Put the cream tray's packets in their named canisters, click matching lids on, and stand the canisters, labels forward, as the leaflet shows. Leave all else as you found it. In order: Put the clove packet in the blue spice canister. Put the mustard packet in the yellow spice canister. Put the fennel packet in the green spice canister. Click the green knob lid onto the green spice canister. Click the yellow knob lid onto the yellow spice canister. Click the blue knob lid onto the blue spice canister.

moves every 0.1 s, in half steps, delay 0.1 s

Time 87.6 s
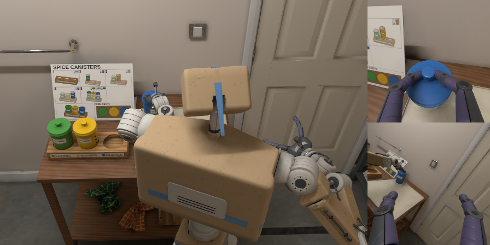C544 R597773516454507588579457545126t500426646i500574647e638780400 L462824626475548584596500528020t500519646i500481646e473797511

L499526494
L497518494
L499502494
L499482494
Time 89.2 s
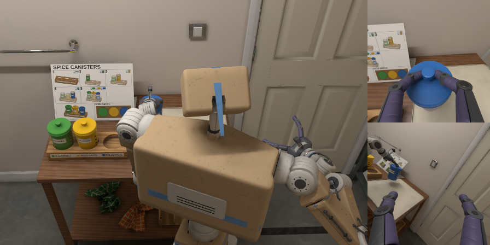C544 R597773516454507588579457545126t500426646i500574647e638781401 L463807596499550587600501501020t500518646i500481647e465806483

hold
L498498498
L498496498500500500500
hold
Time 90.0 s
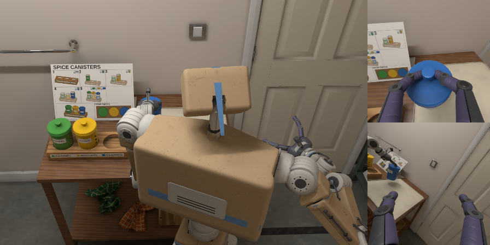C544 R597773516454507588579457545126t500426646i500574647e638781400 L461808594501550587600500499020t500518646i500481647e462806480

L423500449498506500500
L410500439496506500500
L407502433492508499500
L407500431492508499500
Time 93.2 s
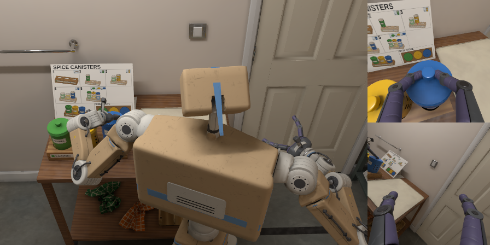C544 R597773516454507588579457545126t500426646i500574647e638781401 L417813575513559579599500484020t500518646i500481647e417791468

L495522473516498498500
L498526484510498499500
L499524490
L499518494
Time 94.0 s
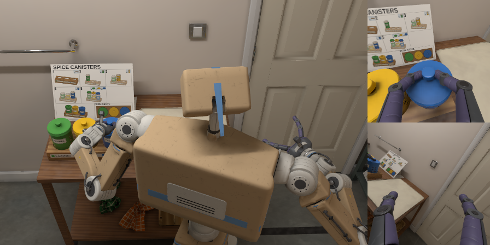C544 R597773516454507588579457545126t500426646i500574647e638781401 L416820570513550586599500484020t500518646i500481647e427795461

Lt500480492i500529486
Lt500493498i500511497
Lt500501500i500499500
Lt500503500i500497500
Lt500505500i500495500
hold
L500500500
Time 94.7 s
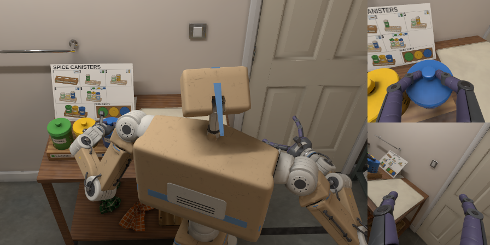C544 R597773516454507588579457545126t500426646i500574647e638781401 L416820570514550586599500484029t500523646i500477647e427795461

hold
L500496498t500505500i500495500
L499488494i500494500
L498480486i500495500
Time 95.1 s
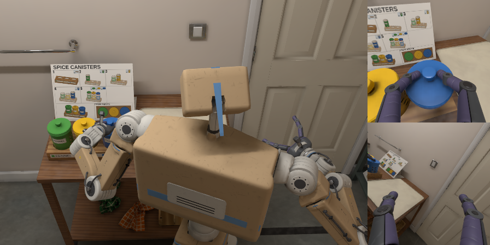C544 R597773516454507588579457545126t500426646i500574647e638781401 L416820570513550585599500484038t500528646i500473647e426795461

L495466473t500502500
L493452459500502500500t500505500i500495500
L491442443t500509500i500491500
L488436430
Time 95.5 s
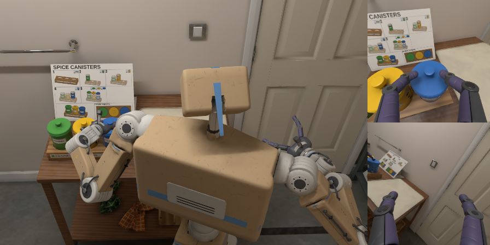C544 R597773516454507588579457545126t500426646i500574647e638781401 L415812563514550585599500484046t500532646i500469647e424793456

L489440426
L490450432
L492464451
L496476469
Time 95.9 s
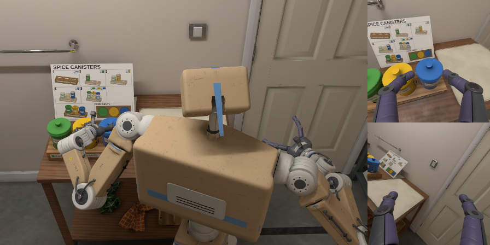C544 R597773516454507588579457545126t500426646i500574647e638781401 L413800548514550585599500484059t500538646i500462647e422783442

L498488486
hold
hold
hold
hold
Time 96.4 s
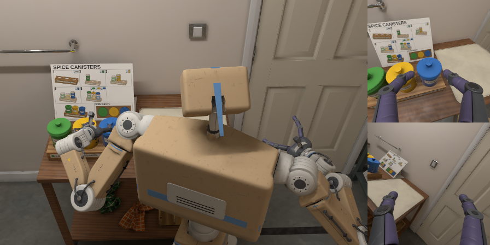C544 R597773516454507588579457545126t500426646i500574647e638781401 L413799546514550585599500484059t500538646i500462647e422782440

hold
L498498500
hold
hold
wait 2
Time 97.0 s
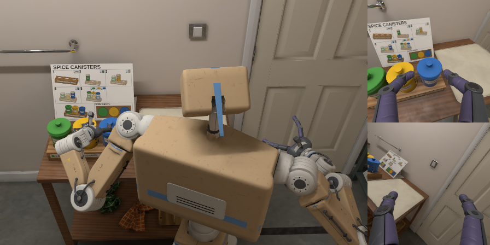C544 R597773516454507588579457545126t500426646i500574647e638781401 L412799546514550585599500484059t500538646i500462647e422782440

hold
hold
hold
hold
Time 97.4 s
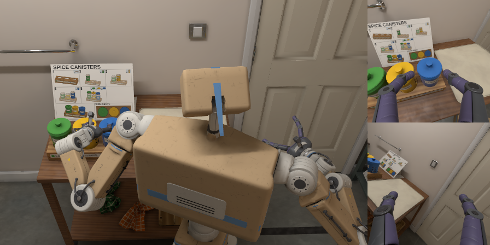C544 R597773516454507588579457545126t500426646i500574647e638781401 L412799546514550585599500484059t500538646i500462647e422782440

hold
hold
hold
hold
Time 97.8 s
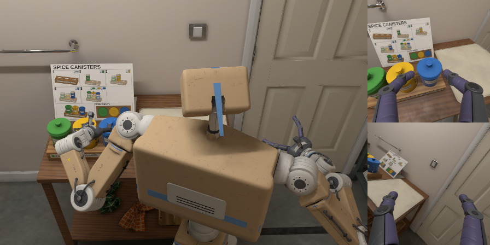C544 R597773516454507588579457545126t500426646i500574647e638781401 L412799546514550585599500484059t500538646i500462647e422782440

done
